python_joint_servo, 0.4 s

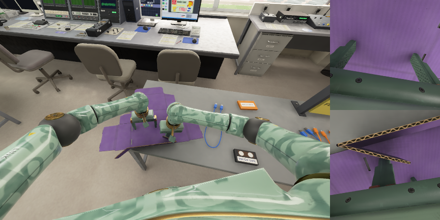R joints 45 28 -71 97 80 -93 92, 397 -83 24, 0 19 -98, 6 98 19, 0. L joints 69 4 -97 56 100 -85 76, 484 31 15, -7 1 -100, 8 100 0, 109. Torso joints 377. Base. Head -11 53. Camera 124 -15 626, 59 -12 -79, -20 -98 0
right.servo_j([0.787, 0.493, -1.235, 1.690, 1.389, -1.621, 1.611])
right.gripper.move(0.000)
left.servo_j([1.200, 0.077, -1.686, 0.986, 1.739, -1.481, 1.323])
left.gripper.move(0.109)
torso.move(0.377)
base.move(0.000, 0.000, 0.000)
head.move(-0.200, 0.920)

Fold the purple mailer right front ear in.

right.servo_j([0.750, 0.530, -1.206, 1.732, 1.377, -1.542, 1.561])
left.servo_j([1.181, 0.059, -1.692, 0.942, 1.737, -1.476, 1.297])
left.gripper.move(0.110)
base.move(0.000, 0.000, -0.001)
